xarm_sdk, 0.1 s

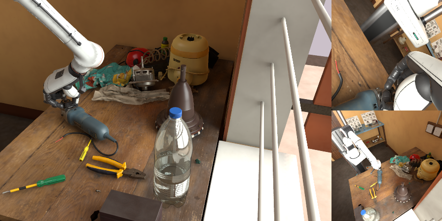R 485 56 826, 4 29 -96, -99 14 0, 0, tips 24 53 155, 26 79 157, 10 62 94, -14 58 84, -31 58 76. Base. Camera 711 -999 1511, 14 81 -56, 99 -15 3
arm.set_servo_cartesian([485.4, 56.1, 826.3, 180.0, 17.2, -97.8])
arm.set_gripper_position(0)
arm.move_thumb(24.1, 53.1, 154.5)
arm.move_index(26.1, 79.4, 157.3)
arm.move_middle(9.6, 62.2, 94.4)
arm.move_ring(-13.9, 58.0, 84.4)
arm.move_little(-31.2, 58.4, 76.2)
base.move(0.0, 0.0, 0.0)

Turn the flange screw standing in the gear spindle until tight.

arm.set_servo_cartesian([483.8, 56.1, 824.5, 179.4, 16.7, -78.0])
arm.move_thumb(24.2, 52.5, 154.4)
arm.move_index(26.0, 79.5, 157.3)
arm.move_middle(8.6, 63.2, 99.4)
arm.move_ring(-14.0, 57.3, 86.8)
arm.move_little(-31.1, 57.7, 77.6)
base.move(0.1, 0.1, 0.0)
